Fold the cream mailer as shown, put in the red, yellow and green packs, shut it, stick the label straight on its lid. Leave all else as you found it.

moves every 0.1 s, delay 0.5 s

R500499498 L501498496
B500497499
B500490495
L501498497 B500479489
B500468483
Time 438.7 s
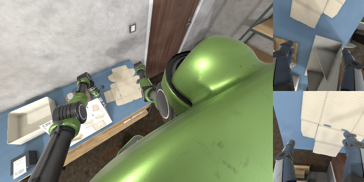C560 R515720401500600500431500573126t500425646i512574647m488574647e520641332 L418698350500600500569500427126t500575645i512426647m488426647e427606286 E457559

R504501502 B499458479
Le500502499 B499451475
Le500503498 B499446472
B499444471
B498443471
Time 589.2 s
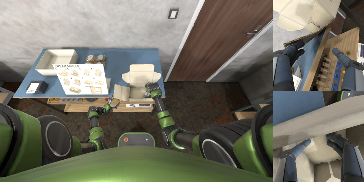C562 R521719365479598501480496402042t500470645i512529646m488530647e550654265 L452720347567512574530586458075t500547646i512455647m488454647e444655247 E500562

Ri500505501 L531472499479491518500
L536475500483491519500i500498500
L540479501487493520500
Rt500483502 L543484502492497519500
Ri500505501 L542491502498502518500
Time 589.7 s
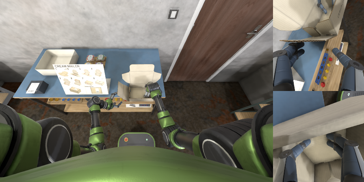C562 R521719365479598500480496402042t500470645i512529647m488530647e550654265 L460707346558548566528564429076t500547646i512454647m488454647e445655241 E500562

L539499503504507518500
L533507503510513519500
L527514504513517520500
L521519504514519521500i500501500
Rt500482501 L516524505513520522500
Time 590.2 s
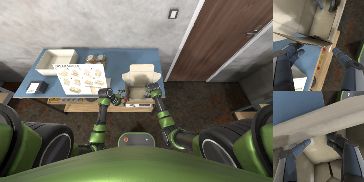C562 R521719365479598500480496402043t500470645i512529647m488530647e550654265 L471698345537573557522553418076t500547646i512453647m488454647e442655243 E500562

L510525505509521523500i500503500
L503522505503521524500
L498517505497521524500i500504500
Rt500491501i500502500 L494514505493521523500i500504500
Rt500503500i500497499m500497499 L493510506492523521500i500505500
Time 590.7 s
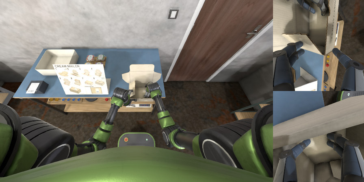C562 R521719365479598500480496402043t500470645i512530647m488530647e550654265 L486700346523576561492564424077t500547646i512451647m488454647e441655247 E500562

Rt500509499i500493499m500494499 L492506507494526518500i500505500
Rt500514497i500488498m500490498 L493502508495528514500i500505500
L492501509495527509500i500505500
Rt500510499i500489499m500496499 L493500509492523501500
Rt500502501i500493501m500502501 L493501510487517491500
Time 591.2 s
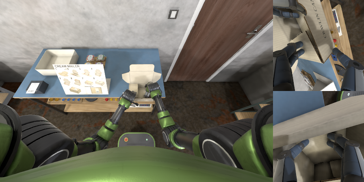C562 R521719365479598500480496402048t500466645i512531647m488530647e550654265 L487707347517579559451559435077t500547646i512452646m488454647e444655252 E500562

Rt500498502i500496501m500505501 L495501510484514484500
Rt500496502i500497501m500505501 L496501512485515482500
Rt500495502i500498501m500505501 L499501512488519485500
Rt500494502i500499501 L503502512494524489500
Rt500493502m500503500 L506502512498528493500i500501501
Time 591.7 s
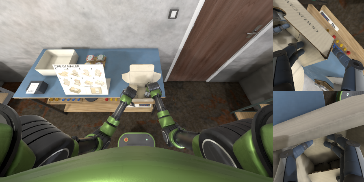C562 R521719364479598498480494402030t500478642i512529645m488520645e549654265 L484709350521586545422543455076t500547646i512454646m488454647e446655256 E500562

Ri500500501m500502500 L508502512500531494500i500500501
L508501511501529495500i500499501
Rt500493502m500501500 L506501509501524496500i500499500
Rt500492502 L505501506501517498500i500499500
hold
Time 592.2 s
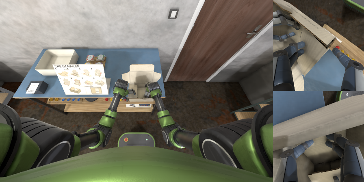C562 R521719365479598498480494402032t500478643i512529645m488526646e549654265 L483709353545586523422551463075t500547646i512457646m488453647e447654265 E500562

Rm500501500 Li500499500
hold
Rt500492503
Ri500501502
L500501500501500500500m500504500
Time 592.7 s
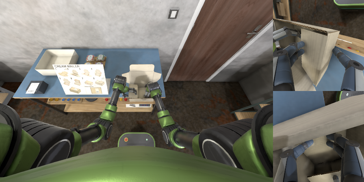C562 R521719364479598498480494402034t500478643i512529645m488528646e549654265 L486710357557582503418557494075t500547646i512455647m488454647e448652273 E500562

L500502500503500503500m500505500
L500504499506500506500t500499500m500501500
Ri500501501 L500506499507499508500t500494500i500504500m500503500
L500507498508499509500
L499507499509499510500t500494500i500505500m500504500
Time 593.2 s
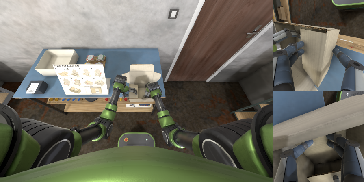C562 R521719364479598498480494402034t500477643i512529645m488529646e549654265 L487710357557582500418557499077t500548646i512454647m488454647e449652274 E500562

L499506499509499510500t500495500i500506500m500505500
L499507499509499510500t500495500i500507500m500505500
L499507499509499510500t500495500i500507500m500505500
L499507499509499510500t500495499i500507499m500505499
L498507499509499510500t500495499i500507499m500505499
